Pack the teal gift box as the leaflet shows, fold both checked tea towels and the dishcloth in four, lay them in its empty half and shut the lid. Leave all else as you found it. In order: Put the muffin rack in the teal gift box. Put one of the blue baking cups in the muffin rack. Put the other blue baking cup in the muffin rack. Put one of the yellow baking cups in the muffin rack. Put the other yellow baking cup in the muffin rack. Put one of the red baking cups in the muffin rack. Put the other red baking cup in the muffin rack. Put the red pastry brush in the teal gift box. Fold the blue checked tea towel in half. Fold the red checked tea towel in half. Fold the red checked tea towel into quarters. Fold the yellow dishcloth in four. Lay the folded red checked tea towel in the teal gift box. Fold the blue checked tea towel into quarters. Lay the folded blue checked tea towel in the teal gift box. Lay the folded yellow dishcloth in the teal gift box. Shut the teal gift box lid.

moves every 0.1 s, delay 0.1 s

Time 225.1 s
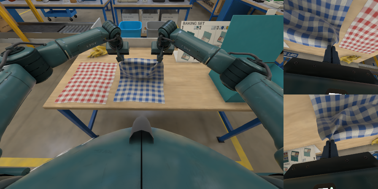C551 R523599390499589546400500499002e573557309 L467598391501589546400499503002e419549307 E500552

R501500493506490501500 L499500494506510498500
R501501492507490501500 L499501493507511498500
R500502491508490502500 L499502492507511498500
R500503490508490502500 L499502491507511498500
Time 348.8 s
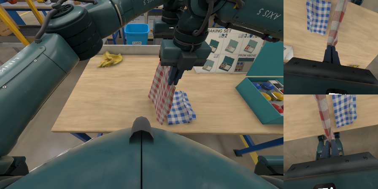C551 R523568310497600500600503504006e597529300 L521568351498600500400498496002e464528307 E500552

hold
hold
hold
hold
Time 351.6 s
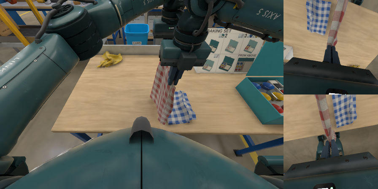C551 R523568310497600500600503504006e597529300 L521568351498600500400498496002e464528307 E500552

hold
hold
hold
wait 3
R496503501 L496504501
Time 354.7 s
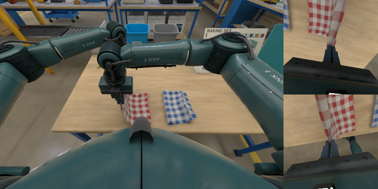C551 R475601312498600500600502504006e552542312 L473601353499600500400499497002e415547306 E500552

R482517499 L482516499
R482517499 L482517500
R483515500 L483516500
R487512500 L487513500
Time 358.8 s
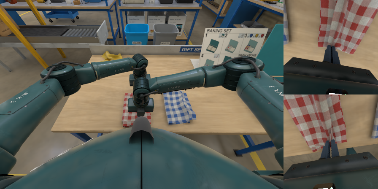C551 R497632311497600499600503503006e571557310 L495632351498600501400498497002e436563307 E500552

R493513500 L493513500
R493510500 L493510500
L495505500
R499501500 L498503500
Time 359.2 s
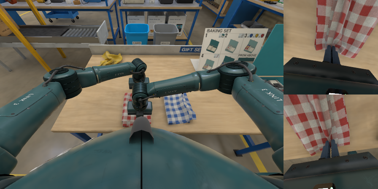C551 R495638311498600499600503503006e568560309 L493637351499600500400499496002e436566306 E500552

hold
hold
hold
hold
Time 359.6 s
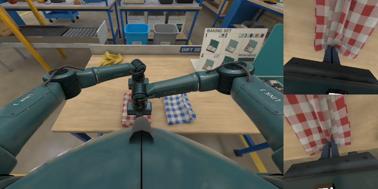C551 R495638311497600499600503503006e568560309 L493638351499600500400499496002e435566306 E500552

R500501500
R499502500 L500502500
R499503500
R500503500
R500503500 L500502501
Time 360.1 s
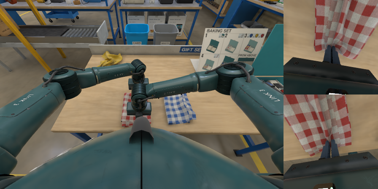C551 R494639311497600499600503503006e567561309 L493638351499600500400499496002e435566306 E500552

R500503500
R500503500 L500502500
R500502500500500500506 L500502500500500500510
R502501500 L501502500500500500507
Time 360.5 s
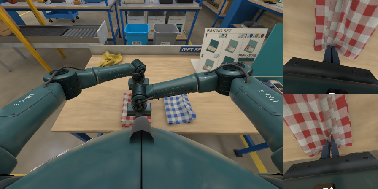C551 R494640311497600499600503503009e567561309 L492638351499600500400499496008e435566306 E500552

R503501500500500500509 L503501500500500500507
R504501500 L504499500
R504500500500500500506 L504498500500500500508
R504501500 L504499500
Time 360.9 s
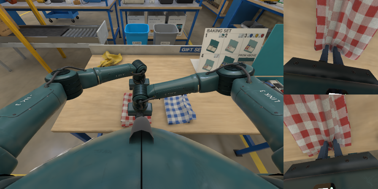C551 R495640311497600499600503503022e568561309 L494638351498600500400498496019e436566306 E500552

R504502500500500500506 L504500500500500500507
R504502500 L504501501
R504502500500500500507 L504502501500500500507
R504503500 L504503500
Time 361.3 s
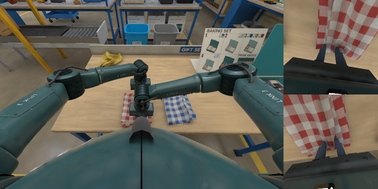C551 R497640311497600499600503503033e570561309 L495639352498600500400498496033e438566306 E500552

R504503500500500500506 L504503500500500500506
R504502500 L504504500
R504502500 L503504500
R503503500
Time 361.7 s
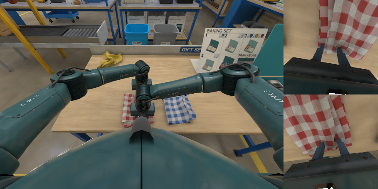C551 R498640311497600499600503504041e571561309 L497639352498600500400498496042e440567306 E500552

hold
L501503500
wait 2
R501495500 L501496500
R501487500 L501487500
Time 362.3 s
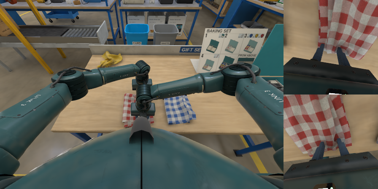C551 R499640311497600499600503504042e572561309 L497639352498600500400498496042e441567307 E500552

R500478500 L500478500
R500472500 L500471500
R499469500 L500469500
R500470500 L500470500
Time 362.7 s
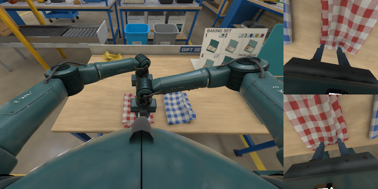C551 R499630311497600499600503503042e573556309 L497629352499600501400499496042e438563308 E500552

R500477500 L500477500
R500485500 L500484500
R500492500 L500492500
hold
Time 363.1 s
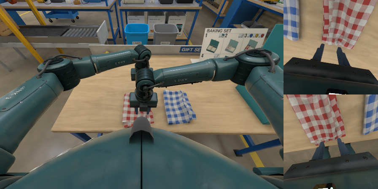C551 R499620311497600499600503503042e574550310 L497620351499600501400499496042e436557309 E500552

hold
L500501500500501500500
hold
hold
hold
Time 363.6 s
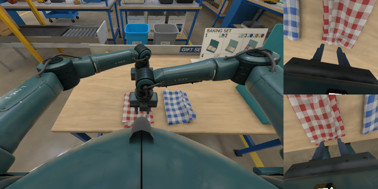C551 R499620311497600499600503503042e574550310 L497620351498600500400499497042e436557309 E500552

hold
L488499499
L474499498501500501500
L461498497502500501500
L453498496502500501503
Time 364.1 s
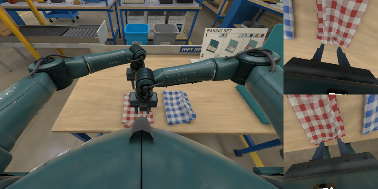C551 R499621311497600499600503503042e574550310 L487620351498600502400498497042e426557307 E500552

L449498496502499502500
L448498496502499502500
L448498496502500502500
L448498496502500502500
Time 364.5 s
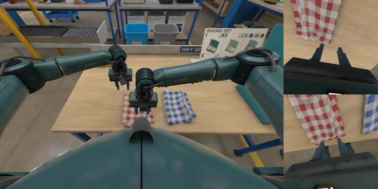C551 R499621311497600499600503503042e574550310 L465619348495600506400495496045e407555301 E500552

L448498496502500502500
L449498495503500502500
L449498495
L449498496502500501500
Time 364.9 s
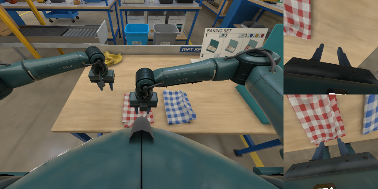C551 R499621311497600499600503503042e574551310 L442618346493599509400493496045e391553290 E500552

L448498496503500502500
L448498496503500502503
L448498496502500502500e476492472
L449498496502500502500e479491473
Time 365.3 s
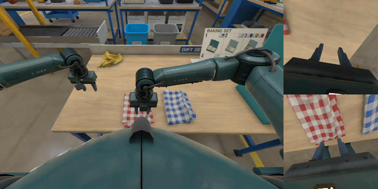C551 R499621311497600499600503503042e574551310 L419617344490599513401491496048e379551278 E500552

L449498496503499502500e481491473
L448498496503499502500e483495472
L448497496502500502500e485497472
L448498496502500502500e487494474
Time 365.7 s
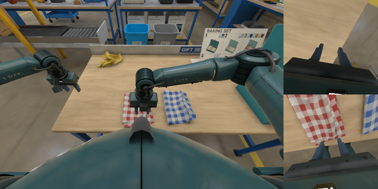C551 R499621311497600499600503503042e574551310 L397616342488598517401488495048e372549266 E500552

L448498496503500501500
L449497496503500501503
L448498495502499502500
L450498496502499502500
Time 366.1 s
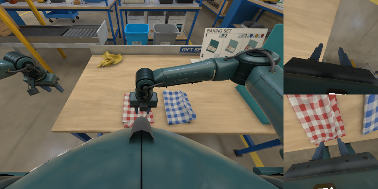C551 R499621311497600499600503503042e574551310 L374615339486597520401487494051e368546256 E500552

L461498497502500502500
L473498498502500501500
L486499499
hold
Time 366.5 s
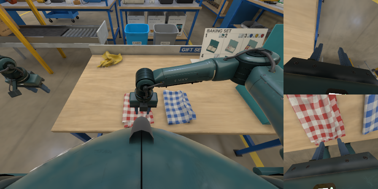C551 R499621311497600499600503503042e574551310 L361614338485596522401486493051e367546252 E500552

hold
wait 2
B500501498
L500500500 B500505493
B500510485
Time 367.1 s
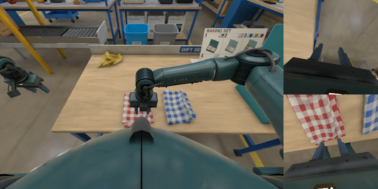C551 R499621311497600499600503503042e574551310 L361614338484596522401485493051e367546252 E500552

B500515477
B500520469
B500524462
B501528457
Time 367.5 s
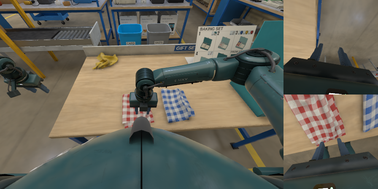C551 R499621311497600499600503503042e574551310 L361614338484596522401485493051e367546252 E500552

B501531452
B501533448
B501535445
B502536443
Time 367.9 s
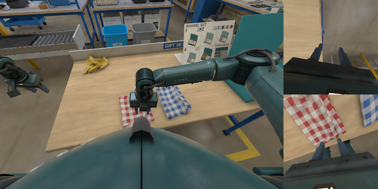C551 R499621311497600499600503503042e574551310 L361614338484596522401486493051e367546253 E500552

B502536442
B502536443
B501535445
B501533448
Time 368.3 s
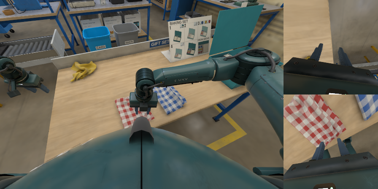C551 R499621311497600499600503503042e574551310 L361614338484596522401486493051e367546252 E500552

B501530452
B501527457
B500524463
B500520470
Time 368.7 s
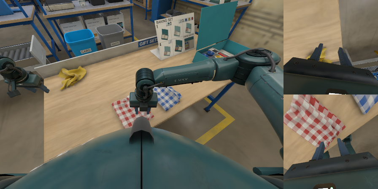C551 R499621311497600499600503503042e574551311 L362615338484596522401486493051e368546251 E500552

B500515477
B500509484
B500504492
hold
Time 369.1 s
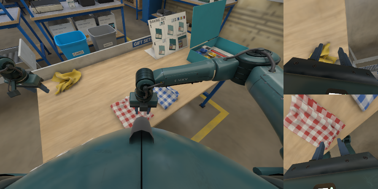C551 R499621311497600499600503503042e574551310 L362615338484596522401486493051e367546252 E500552

hold
hold
E501500
E512499
E538495
